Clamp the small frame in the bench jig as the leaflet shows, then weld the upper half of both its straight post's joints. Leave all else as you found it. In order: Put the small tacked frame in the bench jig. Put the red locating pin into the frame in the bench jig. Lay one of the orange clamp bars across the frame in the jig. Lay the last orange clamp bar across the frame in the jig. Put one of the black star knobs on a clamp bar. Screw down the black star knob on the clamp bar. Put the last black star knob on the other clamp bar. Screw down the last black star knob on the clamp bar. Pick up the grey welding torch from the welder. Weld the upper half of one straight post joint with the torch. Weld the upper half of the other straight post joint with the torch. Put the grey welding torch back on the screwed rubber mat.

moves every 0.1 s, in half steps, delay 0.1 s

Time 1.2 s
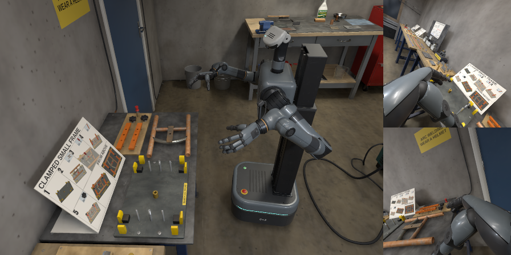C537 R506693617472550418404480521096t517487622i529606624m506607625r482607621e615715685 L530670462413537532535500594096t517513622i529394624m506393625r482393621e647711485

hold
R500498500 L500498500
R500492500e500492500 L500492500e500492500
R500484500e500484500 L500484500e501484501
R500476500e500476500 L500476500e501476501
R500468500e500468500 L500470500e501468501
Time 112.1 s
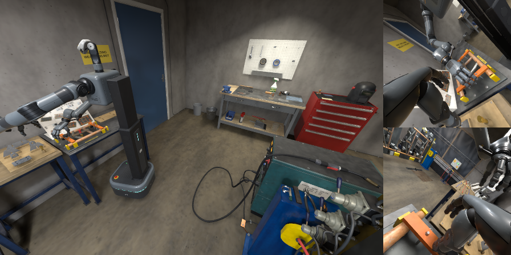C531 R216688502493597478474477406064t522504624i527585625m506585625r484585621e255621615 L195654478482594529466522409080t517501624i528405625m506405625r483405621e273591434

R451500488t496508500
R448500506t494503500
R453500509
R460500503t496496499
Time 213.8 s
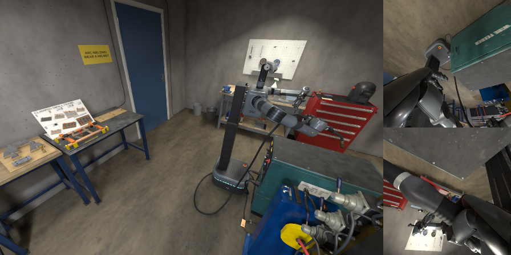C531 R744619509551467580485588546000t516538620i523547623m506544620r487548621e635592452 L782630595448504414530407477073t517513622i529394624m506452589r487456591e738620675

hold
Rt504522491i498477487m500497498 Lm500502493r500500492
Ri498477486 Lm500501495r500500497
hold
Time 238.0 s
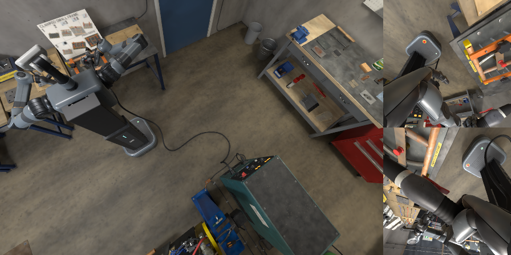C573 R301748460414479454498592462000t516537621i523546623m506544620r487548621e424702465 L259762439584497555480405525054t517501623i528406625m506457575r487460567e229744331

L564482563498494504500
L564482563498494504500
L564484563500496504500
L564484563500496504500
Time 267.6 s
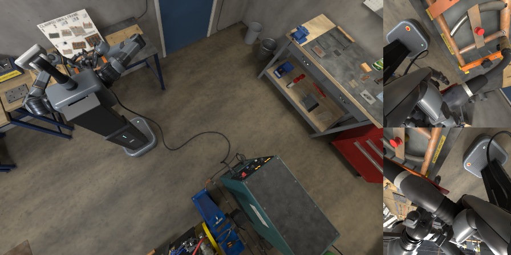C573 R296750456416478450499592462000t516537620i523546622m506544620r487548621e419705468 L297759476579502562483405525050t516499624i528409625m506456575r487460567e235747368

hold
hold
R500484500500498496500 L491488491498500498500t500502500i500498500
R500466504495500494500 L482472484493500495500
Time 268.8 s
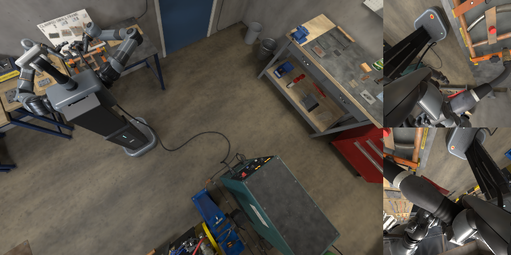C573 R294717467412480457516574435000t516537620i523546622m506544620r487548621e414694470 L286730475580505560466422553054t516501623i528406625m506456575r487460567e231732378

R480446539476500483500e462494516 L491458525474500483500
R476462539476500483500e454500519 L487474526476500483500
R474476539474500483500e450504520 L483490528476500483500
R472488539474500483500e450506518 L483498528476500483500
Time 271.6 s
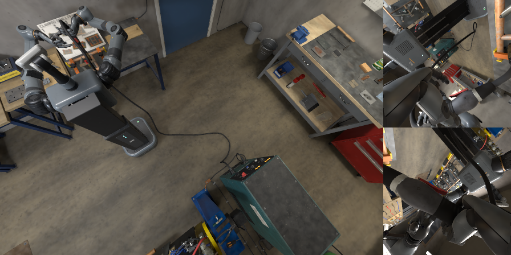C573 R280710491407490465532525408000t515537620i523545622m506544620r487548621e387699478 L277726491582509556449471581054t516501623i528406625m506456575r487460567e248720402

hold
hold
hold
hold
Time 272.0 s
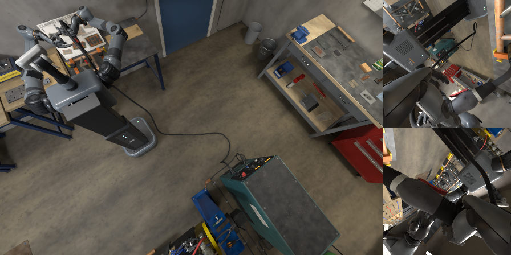C573 R280710491407490465532525408000t515537620i523545622m506544620r487548621e387699478 L277726491582509556449471581054t516501623i528406625m506456575r487460567e248720402

hold
R502498498 L506502501t500499500
R504502498 L513506505500500502500t501495500i500504500
R508506497499500494500 L514510502500500500500
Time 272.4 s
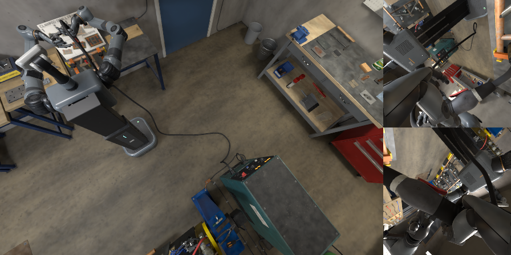C573 R280710491407490465532525408000t515537620i523545622m506544620r487548621e388699478 L278726492582509556449471581053t516501624i528407625m506456575r487460567e249720403

R510510497497500492500 L516514500t500496500
R512514497497500490500 L527522505
R511516495497500490500 L538524514500498504500t500494500i500505500m500500499r500500499
R514516496499502490500e510494499 L542526517t500499500i500499500m500500501r500501500
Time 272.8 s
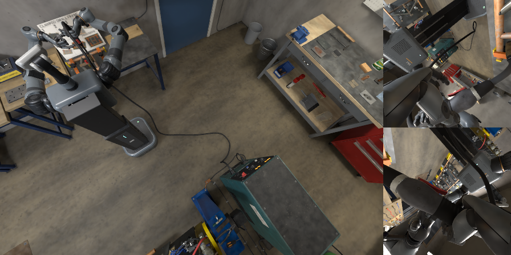C573 R282713491407492465532523408000t515537620i523545622m506544620r487548621e390700478 L283730493582509556449471581046t517496624i527410625m506456575r487460567e251723403

R514516496499502490500e510496499 L542526517t500496500i500503500m500500499r500500499
R512514497497500492500e506500499 L538522514t500502500i500499500m500500501r500500501
R510514497497500492500e504500500 L531518508
R508508497499500492500e504498500 L521514506500500498500i500499500
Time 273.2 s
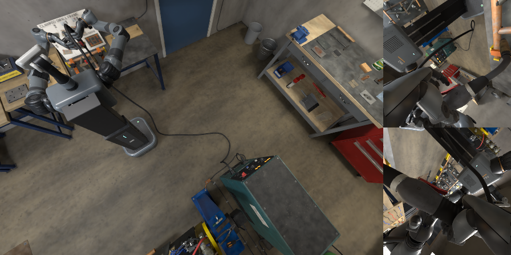C573 R285718491406495466532520408000t516537620i523545622m506544620r487548621e392700478 L292736497582511556449470580043t517494624i527412625m506456575r487460567e255725406

R504502496e502498500 L512506501
R502498496e498496500 L506500499
Re498498500
hold
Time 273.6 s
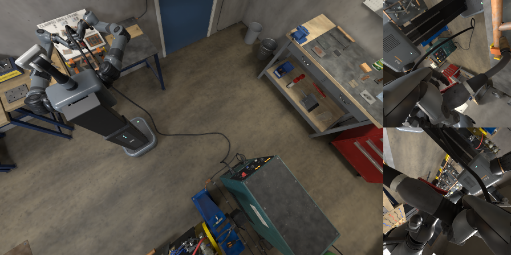C573 R286720491406497466533520408000t516537620i523545622m506544620r487548621e392700478 L294737498582510556448471581044t517495624i527412625m506456575r487460567e257725406

hold
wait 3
R502494496
hold
hold
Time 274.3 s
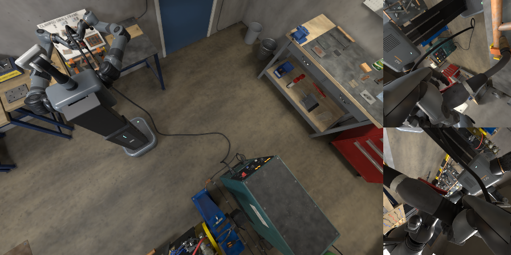C573 R286719490406497466533520408000t516537620i523545622m506544620r487548621e392700478 L294737498582510556448471581044t517495624i527412625m506456575r487460567e257725406

hold
Lt500496500i500503500
hold
Lt500496500i500503500
Lt500497500i500504500
Lt500497500
Li500504500
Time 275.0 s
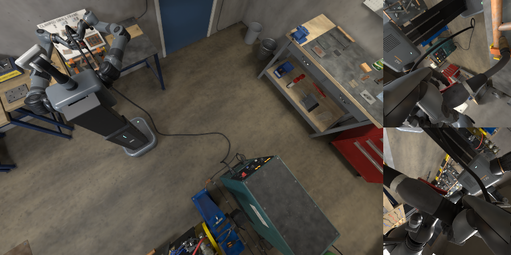C573 R286719490406497466533520408000t516537620i523545622m506544620r487548621e392700477 L294737498582510556448471581037t517490624i527416625m506456575r487460567e257725406

Lt500497500i500504500
Li500504500
Lt500497500i500501500
Lt500497500i500499500
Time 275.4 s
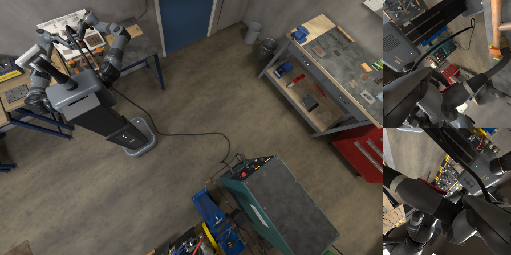C573 R286719491406497466533520408000t515537620i523545622m506544620r487548621e392700478 L294737498582510556448471581032t517487624i527420625m506456575r487460567e257725406

Lt500497500
Lt500496500
hold
Lt500499500i500502500
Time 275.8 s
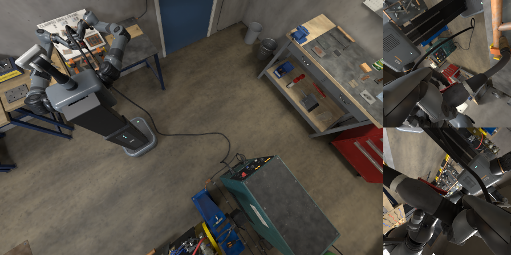C573 R286719490406497466533520408000t516537620i523545622m506544620r487548621e392700478 L294737498582510556448471581030t517484624i527418625m506456575r487460567e257725406

Lt500497499i500505499m500500498r500500498
Lm500500497r500500497
Lt500496500i500505500m500500497r500500497
Lt500495500m500500497r500500497
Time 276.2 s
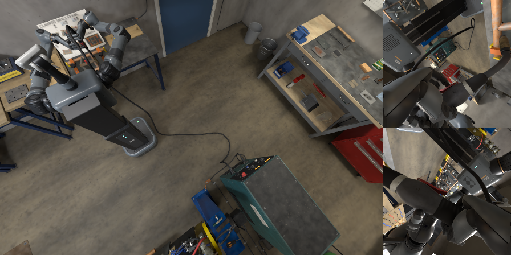C573 R286719490406497466532520408000t516537620i523545622m506544620r487548621e392700478 L294737498582510556448471581030t517484623i527420625m506456573r487460564e257725406

Lm500500497r500500497
Lm500500497
hold
Lm500500498r500499499
R500496496 L500500496
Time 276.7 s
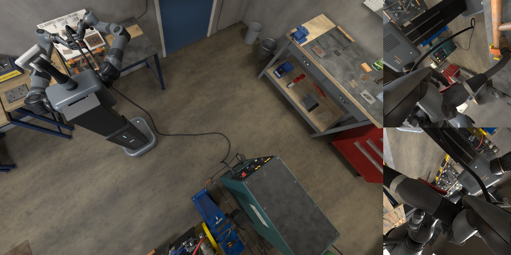C573 R286719490406497466533520408000t516537620i523545622m506544620r487548621e392700478 L294737498582510556448471581029t517484624i527420625m506456569r487460561e257725406

R497498494t507523491 L499502494
R497500492 L499502492
R497500490 L497504490
R497500490 L497504490
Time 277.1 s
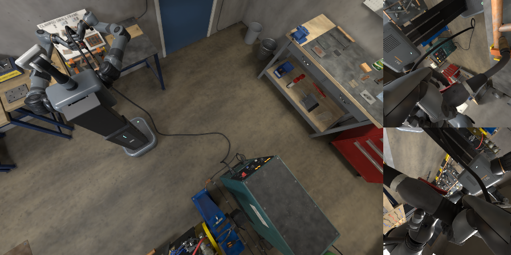C573 R285720489406497466532520408000t516537620i523545622m506544620r487548621e393701478 L293738497582510556448471581029t517484624i527420625m506456568r487459561e255726405

R497500492 L499502492
R499498494 L499502494
hold
hold
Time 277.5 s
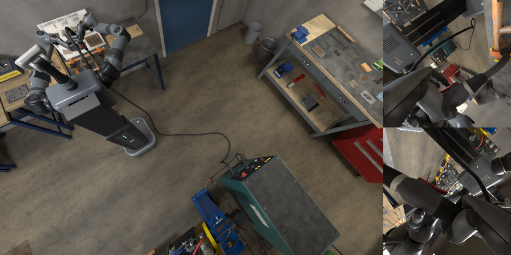C573 R285721489406497466532520408000t516537620i523545622m506544620r487548621e393701478 L293739496582510556448471581029t517484624i527420625m506456568r487459561e255727404

hold
hold
hold
hold
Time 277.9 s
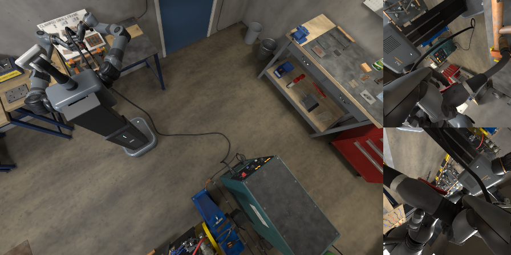C573 R285721489406497466532520408000t516537620i523545622m506544620r487548621e393701478 L293739496582510556448471581029t517484624i527420625m506456568r487459561e255727404

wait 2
R500496496
R498498496 L500500496
R497498494 L497500494
R495498494 L495502494
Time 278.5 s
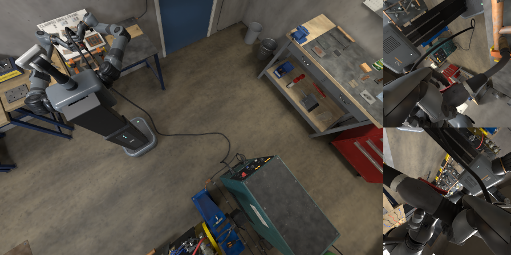C573 R285721488406497466532520408000t516537620i523545622m506544620r487548621e392701478 L293739496582510556448471581029t517484624i527420625m506456568r487459561e254727404

hold
R498498496 L498500496
hold
hold
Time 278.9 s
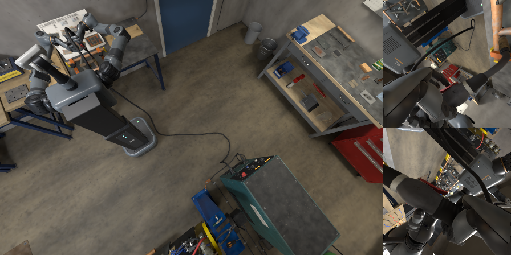C573 R284722488406497466532520408000t516537620i523545622m506544620r487548621e392701478 L292740496582510556448471581029t517484624i527420625m506456568r487459561e254727404

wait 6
Lt501494499i500506499
Lt501490499i499509499m500500499r500499498
Lt501489499i499510499m500500498
Lt500488499m500500497r500499497
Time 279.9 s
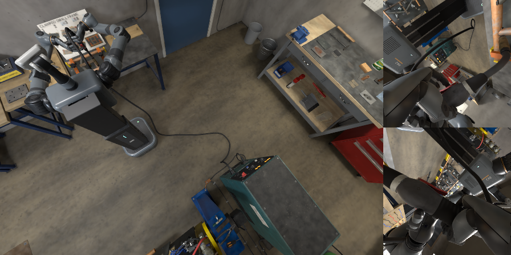C573 R284722488406497466532520408000t516537620i523545622m506544620r487548621e392701478 L292740496582510556448471581028t517483623i526422625m506456567r487458560e254727404

Li499509499
Lm500499498r500499498
hold
hold
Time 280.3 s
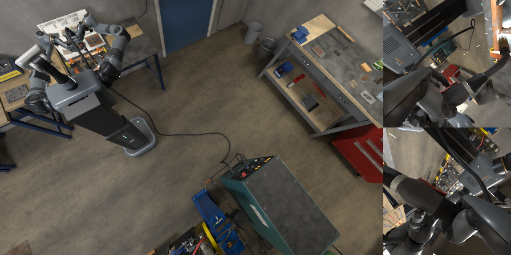C573 R284722488406497466532520407000t516537620i523545622m506544620r487548621e392701478 L292740496582510556448471581027t517482624i526423625m506456564r486457557e254727404

R502494498 L502498498
L504498498
R500492498e496494500 L502496498
Re496494500 L500496496
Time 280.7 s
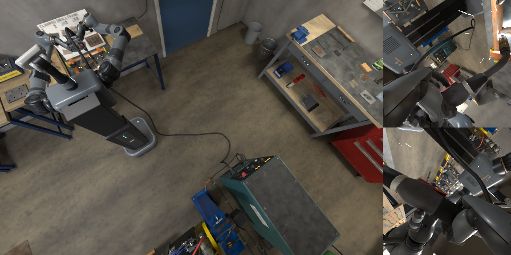C573 R284722488406497467532520407000t516537620i523545622m506544620r487548621e392701478 L292739496582510556448471581027t517482624i526423625m506455564r486457557e254727404

R500494496
R499494494 L500498496
L500496496
hold
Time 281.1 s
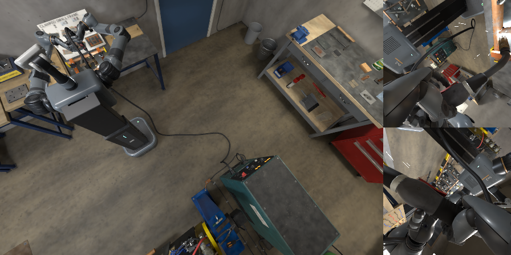C573 R284721488406497467532520407000t516537620i523545622m506544620r487548621e392701478 L292739496582510556448471581027t517482624i526423625m506455564r486457557e254727403

R500494498
R500492498 L502496496
hold
hold
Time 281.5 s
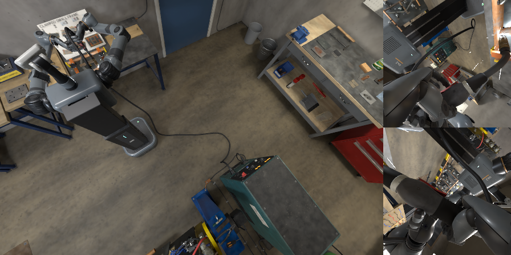C573 R284721488406497466532520407000t516537620i523545622m506544620r487548621e392700478 L292738495582510556448471581027t517482624i526423625m506455564r486457557e253727403

R500494496 L502498496
hold
R500494496 L500496496
R498492496
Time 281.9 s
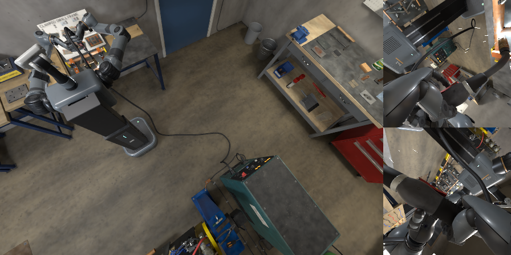C573 R284721487406497467532520407000t516537620i523545622m506544620r487548621e393700478 L292738495582510556448471581027t517482624i526423625m506455564r486457557e253727403

L500496496
R500494496
R500494496 L502498496
R500494496 L502498496
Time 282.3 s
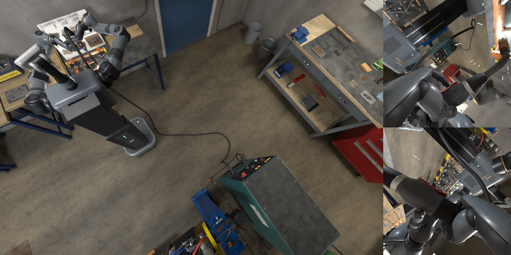C573 R284720487406497467532520407000t516537620i523545622m506544620r487548621e393700477 L292738495582510556448471581027t517482624i526423625m506455564r486457557e253727403

R500494496 L502498496
R500494496 L502496496
R500492496 L499496494
hold
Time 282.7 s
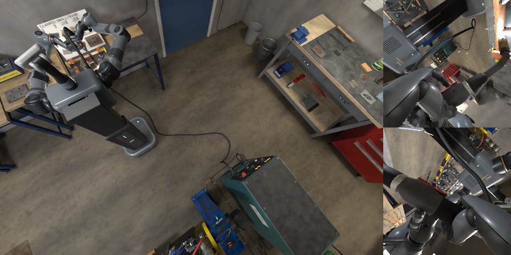C573 R284720487406497467532520407000t516537620i523545622m506544620r487548621e393700477 L292738495582510556448471581027t517482624i526423625m506455564r486457557e252727402

R500494496
R497494494 L502498496
L501498494
hold
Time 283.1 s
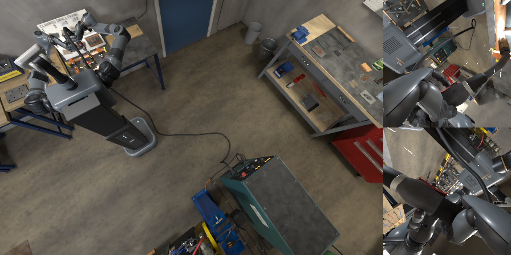C573 R283719486406497467532520407000t516537620i523545622m506544620r487548621e393700477 L291737494582510556448471581027t517482624i526423625m506455564r486457557e251728402

R500494496 L500498496
R500494496
R500494496 L502496496
R500494496
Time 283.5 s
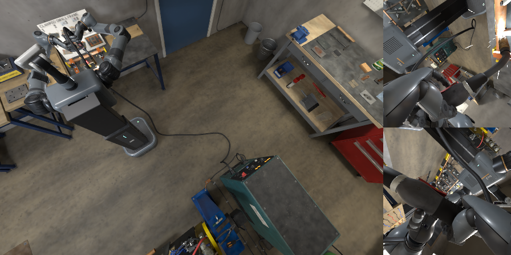C573 R283719486406497467532520407000t516537620i523545622m506544620r487548621e393700477 L291737494582510556448471581027t517482624i526423625m506455564r486457557e251728401

R500494496 L499498494
R497494494 L499498494
hold
L500498496
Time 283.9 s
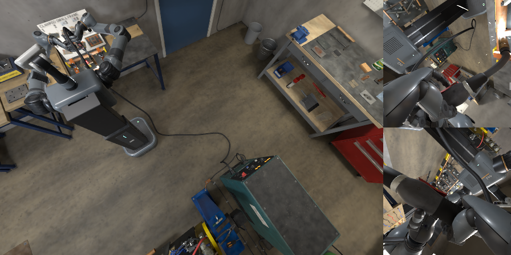C573 R283719485406497467532520407000t516537620i523545622m506544620r487548621e393700477 L291737493582510556448471581027t517482624i526423625m506455564r486457557e251728401

R498496496 L499498494
R497494494 L499498494
hold
hold
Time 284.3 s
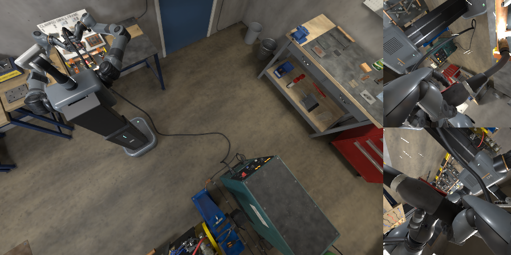C573 R282719485406497467532520407000t516537620i523545622m506544620r487548621e393700477 L290737493582510556448471581027t517483624i526423625m506455564r486457557e250728401

R500496498
hold
hold
R498496496 L500498496
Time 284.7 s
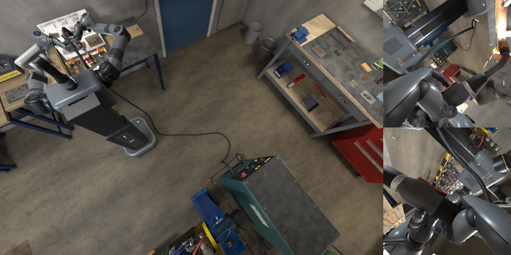C573 R282719485406497467532520407000t516537620i523545622m506544620r487548621e393700477 L290737493582510556448471581027t517483624i526423625m506455564r486457557e250728401

L498498496
R496496496 L498500496
Re492496501 L498500496
R498496496
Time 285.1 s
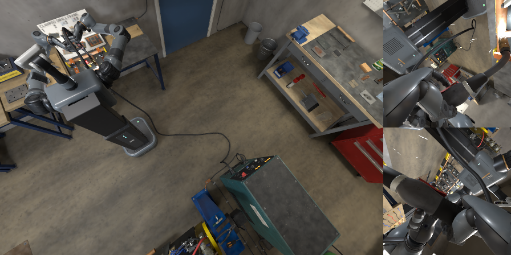C573 R282719485406497467532520407000t516537620i523545622m506544620r487548621e392700478 L290737493582510556448471581027t517483624i526423625m506455564r486457557e250728400

L500498496
R498494498 L500498496
R498496498
R498496498 L500500498
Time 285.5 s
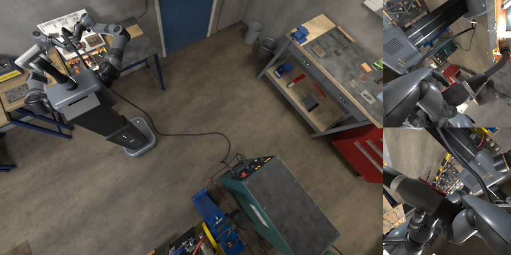C573 R281719485406497466532520407000t516537620i523545622m506544620r487548621e392700478 L289737492582510556448471580027t517483624i526423625m506455564r486457557e250728400

R498496498 L500500498
R498496498 L500500498
R498496496 L498500496
R498496496
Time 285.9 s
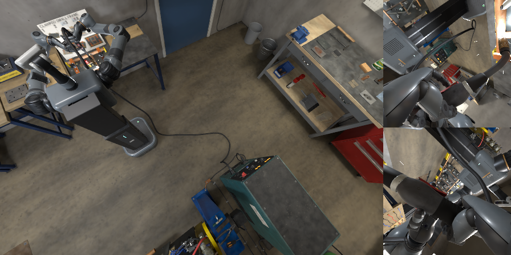C573 R281719485406497467532520407000t516537620i523545622m506544620r487548621e392700478 L289737492582510556448471581027t517483624i526423625m506455564r486457557e250728400

R496496498
L500500498
R498498498 L498500498
L500500498
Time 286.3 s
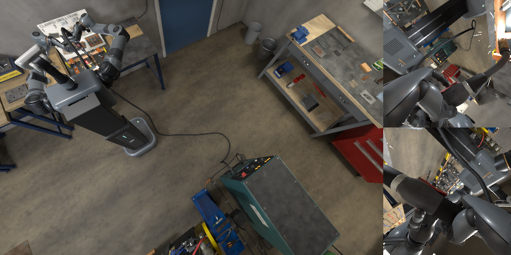C573 R280720485406497467532520407000t516537620i523545622m506544620r487548621e391700478 L288737492582510556448471580027t517483624i526423625m506455564r486457557e250728400

hold
R498496498 L500500498
hold
R498496498 L500500496
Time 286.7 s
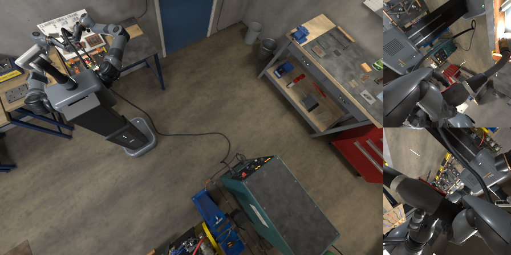C573 R280720485406497467532520407000t516537620i523545622m506544620r487548621e391700478 L288738493582510556448471580027t517483624i526423625m506455564r486457557e250728401

R498496496 L500500496
R498496496 L500500496
R498496496 L500500496
hold
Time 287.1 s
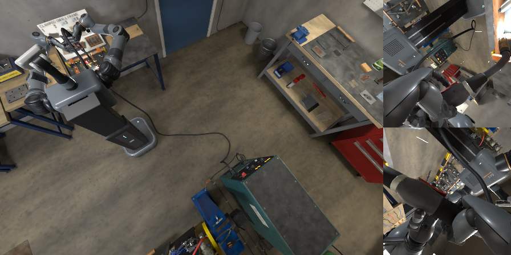C573 R279720485406497467532520407000t516537620i523545622m506544620r487548621e390701478 L288738492582510556448471581027t517483624i526423625m506455564r486457557e250728400

R498498498 L500500498
hold
L502500498
R500496498
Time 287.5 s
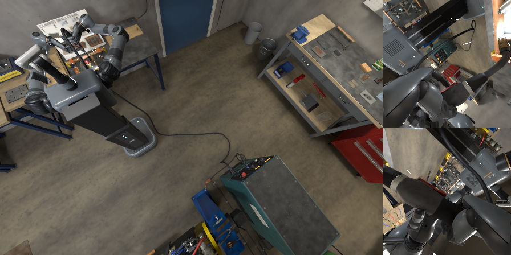C573 R279721485406497467532520407000t516537620i523545622m506544620r487548621e390701478 L287738492582510556448471581027t517483624i526423625m506455564r486457557e250728401

L502500498
hold
R498498496 L500500496
hold
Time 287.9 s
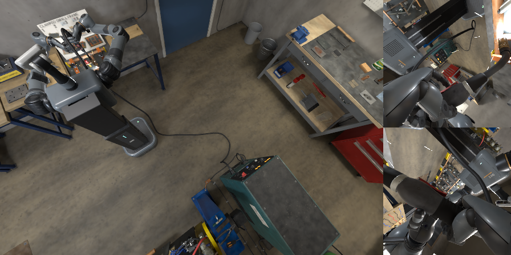C573 R279721485406497467532520407000t516537620i523545622m506544620r487548621e390701478 L287739492582510556448471581027t517483624i526423625m506455564r486457557e250728401

L500500496
L500500496
R500498498
L502500498
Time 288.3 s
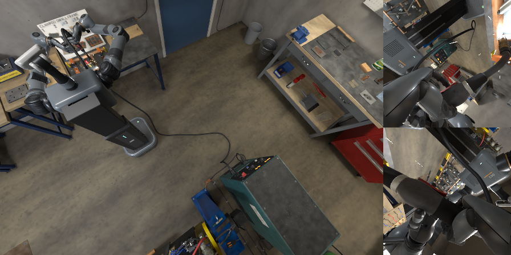C573 R279721485406497467532520407000t516537620i523545622m506544620r487548621e390701478 L287739492582510556448471581027t517483624i526423625m506455564r486457557e250728400

hold
L502500498
R500496498 L502500498
L502500498
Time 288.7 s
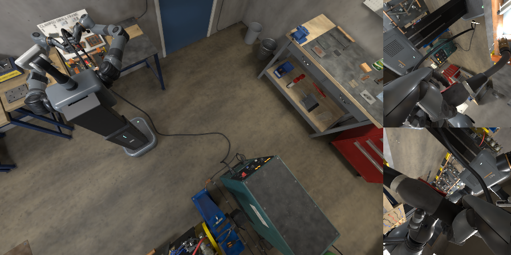C573 R279721485406497467532520407000t516537620i523545622m506544620r487548621e390701478 L287739492582510556448471581027t517483624i526423625m506455564r486457557e250728401

R500496498 L500500498t500492499i500506499
Lt500497500i500502500
Lt500501500i500499500
Lt500501500i500499500
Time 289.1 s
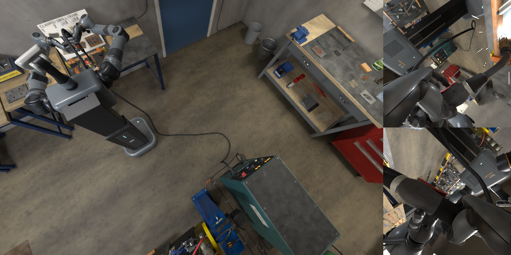C573 R279722485406497467532520407000t516537620i523545622m506544620r487548621e390701478 L287740492582510556448471581029t517484624i526421625m506455564r486457557e250728401

R500496496 Lt500501500i500499500
Lt500501500i500499500
Lt500506500i500495500m500500502r500501501
Lt501512500i501490500m500501505r500501505
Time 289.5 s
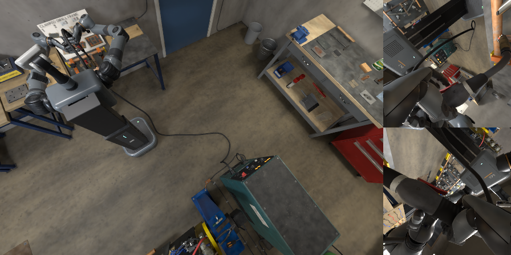C573 R279722485406497466532520408000t516537620i523545622m506544620r487548621e389701478 L287740492582510556448471581032t516486624i527419625m506455564r486457557e250728401

Lt500513500i501489500m500500506
Lt500508500i500494500m500500506r500501505
Lt500503499m500500505r500501505
Lm500501504r500501504
